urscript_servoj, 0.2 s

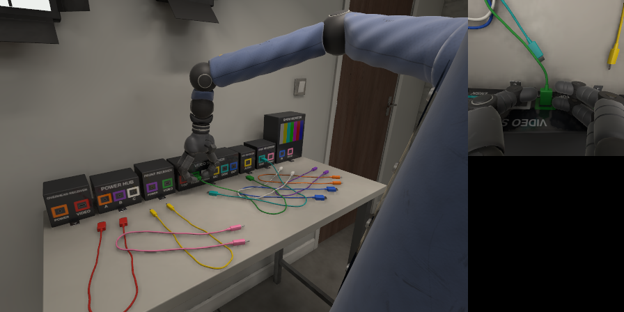R joints 106 30 -116 95 -66 10 64, 841 -136 43, 7 7 -100, -2 100 7, 25, tips 0 -25 159, 15 23 160, -15 22 160. Torso joints 659. Base. Camera 82 250 423, 77 -55 -33, -58 -81 0
servoj([1.8506, 0.5174, -2.0216, 1.6541, -1.1491, 0.1763, 1.1197])
rq_move(212)
set_thumb([0.000, -0.025, 0.159])
set_index([0.015, 0.023, 0.160])
set_middle([-0.015, 0.022, 0.160])
set_torso([0.659])
set_base([0.000, 0.000, 0.0000])

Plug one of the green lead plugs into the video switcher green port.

servoj([1.8567, 0.5191, -2.0177, 1.6575, -1.1559, 0.1815, 1.1248])
rq_move(203)
set_thumb([0.000, -0.027, 0.159])
set_index([0.015, 0.025, 0.160])
set_middle([-0.015, 0.029, 0.161])
set_base([0.000, 0.000, -0.0001])
